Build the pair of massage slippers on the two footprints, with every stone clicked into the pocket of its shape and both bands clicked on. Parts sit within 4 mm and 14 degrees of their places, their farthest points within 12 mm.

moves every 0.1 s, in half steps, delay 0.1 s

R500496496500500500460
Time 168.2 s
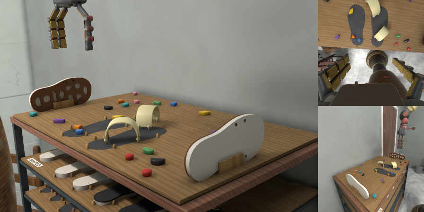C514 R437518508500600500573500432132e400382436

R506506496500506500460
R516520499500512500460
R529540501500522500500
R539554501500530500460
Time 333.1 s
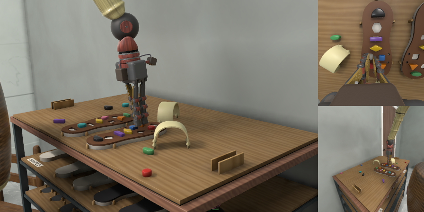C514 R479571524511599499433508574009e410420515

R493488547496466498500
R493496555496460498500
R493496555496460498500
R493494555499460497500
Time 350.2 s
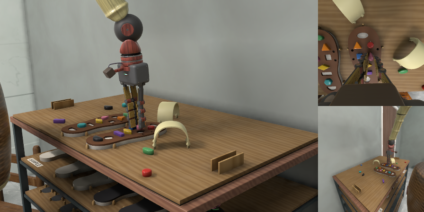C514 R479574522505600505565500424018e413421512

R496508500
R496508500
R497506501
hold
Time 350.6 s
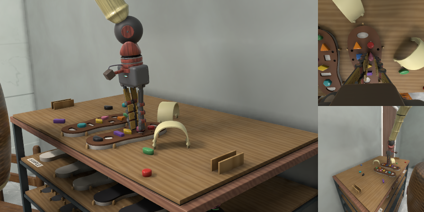C514 R479575522505600505565500424018e414422512

R499504502
R500504500
R501504498
R500504496
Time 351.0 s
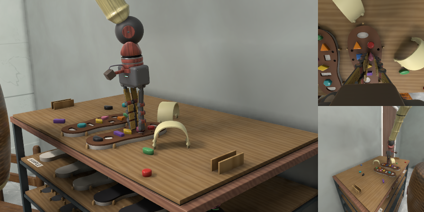C514 R479575522504600504565500424018e415422512

R497504496
R496504498
hold
R498506499
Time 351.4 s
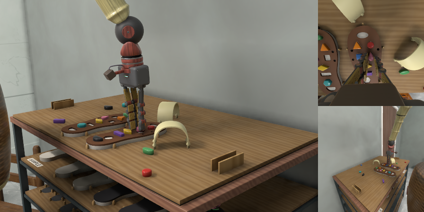C514 R479575522505600505565501424018e415422512

R497510501
R498514499
hold
hold
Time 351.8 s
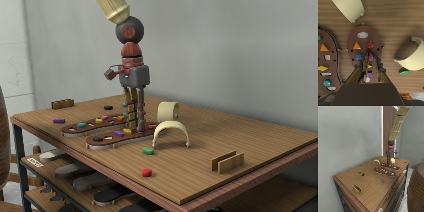C514 R479575522504600505565501424018e415422512

R496502500
R496490500
R496486500
R496486500
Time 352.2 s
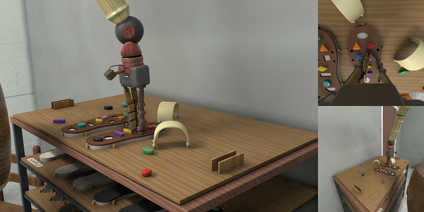C514 R479575522505600505565500424018e414422512

R494488499
hold
hold
hold
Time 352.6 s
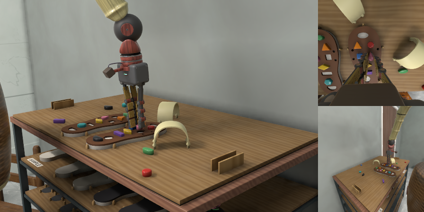C514 R479573522505600505565500424018e413420512

R498502499
R498506499
R496510503500502500500
R496508503500506500500
R496504503
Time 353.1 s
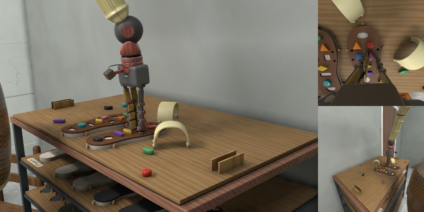C514 R479575522505600505565500424018e414421512

R500504500
R499502497501500498500
R496502494
hold
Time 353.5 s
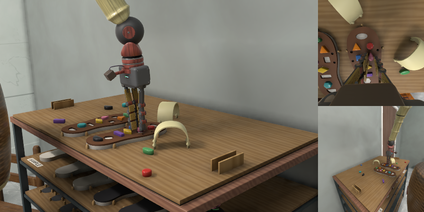C514 R480575523505600505563500422018e415422512

R489502495
R487502498
R487502500
R489502499499496502500
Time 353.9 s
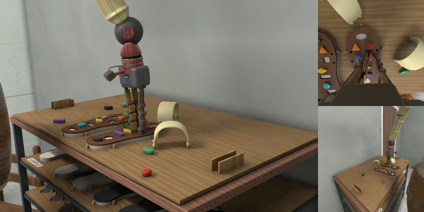C514 R480575522506600505563500422018e414422512

R492504498499494502500
R493506497
R493510497
hold
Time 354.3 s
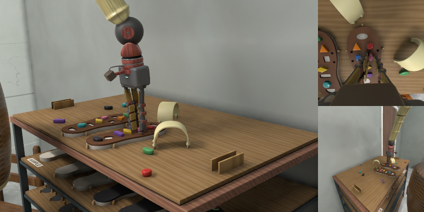C514 R480576523506600505564500423018e415422512

hold
R490500497
R490490497
R490486497
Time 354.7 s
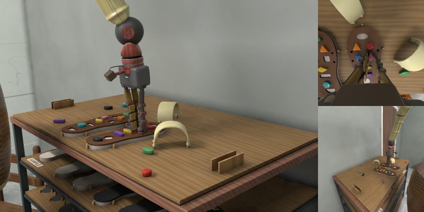C514 R480576523506600505564500423018e415422512

R492484498
hold
hold
hold
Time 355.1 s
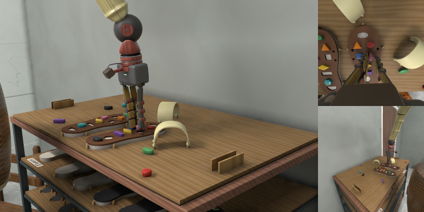C514 R479574522505600505565500424018e413420512

hold
R498496499
R498498499
R496502498
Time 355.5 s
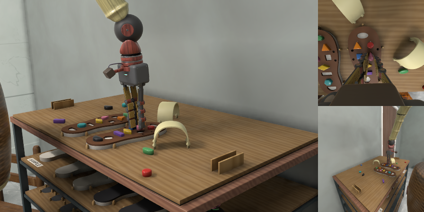C514 R479574522505600505565500424018e413421512

R497506501500498500500
R499508502498496499500
R501506503498494499500
R499504497
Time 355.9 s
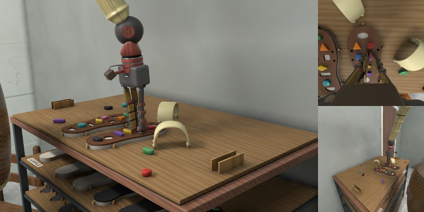C514 R480575522505600504566500425018e414422512

hold
R492502494
R488502497
R486502497500500500500
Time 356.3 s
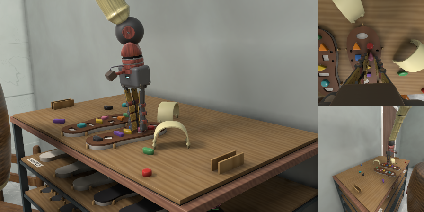C514 R480575522506600505567499426018e415422512

R486502502
R488502503
R491502500499500502500
R492502498501504503500
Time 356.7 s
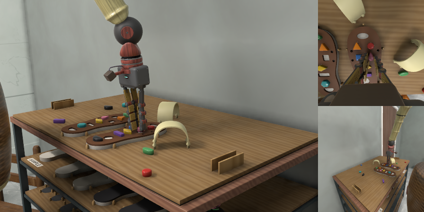C514 R480575523507600505567499425018e414422512

R493504497
R492508498
R492510498
hold
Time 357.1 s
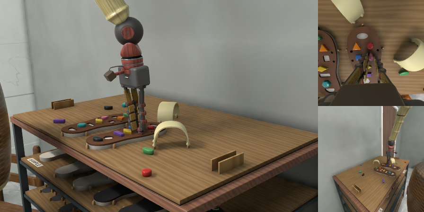C514 R480576522506600505565500424018e415422512

hold
R494488499
R503466499
R538458496
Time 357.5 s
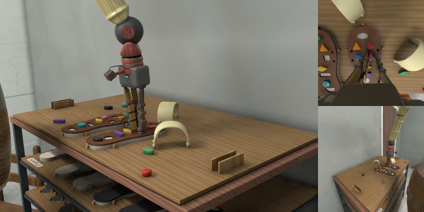C514 R480575522505600505565500424018e414422512

R574468494
R598488490
R605502489
R591514491
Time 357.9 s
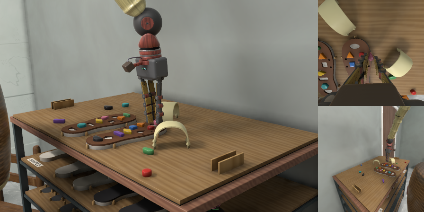C514 R495570521504600505565501424018e419424511

R568520493500500496500
R535526497
R510528498
R496526500
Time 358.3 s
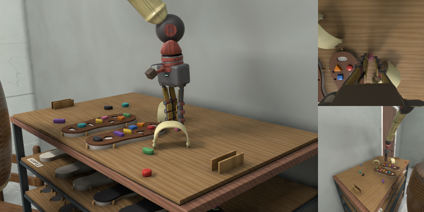C514 R509575520505600505565500424018e428433510

R496520500
R497510501
hold
hold
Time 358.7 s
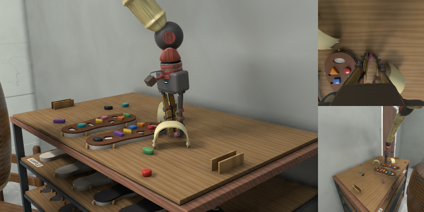C514 R508579520506600505565500424018e429437510

R498498499500500500514
hold
hold
hold
hold
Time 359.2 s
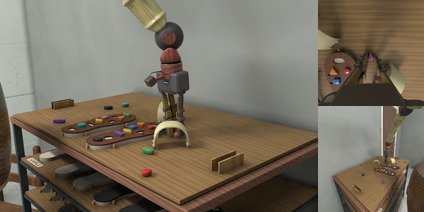C514 R508580520506600505565500424025e430437510

hold
hold
hold
hold
R497480501500504500500
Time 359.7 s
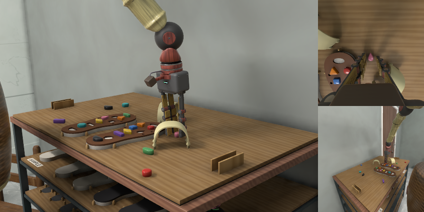C514 R508580520506600505565500424033e430437510

R497466501500512500500
R498468499503522499500
R496484500502532501500
R496492498502538501500
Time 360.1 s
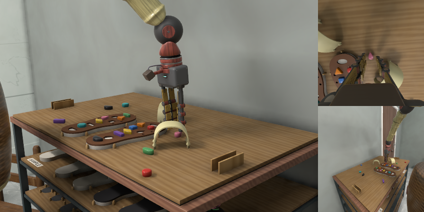C514 R508575520507600505557500418033e428434510

R499494502502540501500
R497494501502542501500
R496494500501540503500
R496494498502540501500
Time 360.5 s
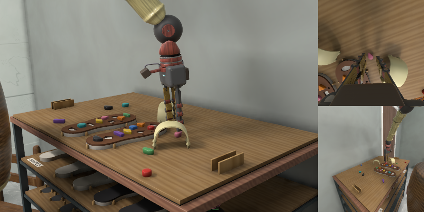C514 R508575520507600504530502405033e428433511

R498494499502540501500
R497494501502540501500
R497494501502540501500
R496496500500540500500
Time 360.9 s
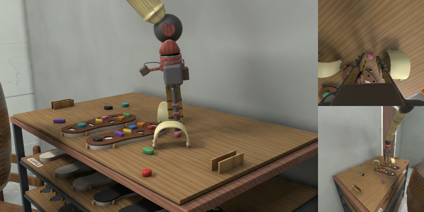C514 R508574520507600503502503400033e428433511

R498494499500540500500
R497494501501540503500
R497494501502540501500
R498494499502540501500
